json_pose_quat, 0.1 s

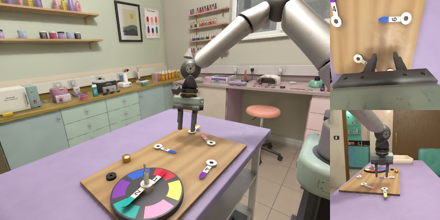R 147 -464 69, 22 4 -97, 17 -99 0, 44. Camera 673 -68 351, -69 -66 -30, -68 73 -6
{"arm": {"position": [0.147, -0.464, 0.069], "rotation": [0.011, -0.990, -0.084, -0.114], "gripper": 0.044}}

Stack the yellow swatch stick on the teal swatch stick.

{"arm": {"position": [0.100, -0.479, 0.064], "rotation": [0.014, -0.983, -0.088, -0.158]}}
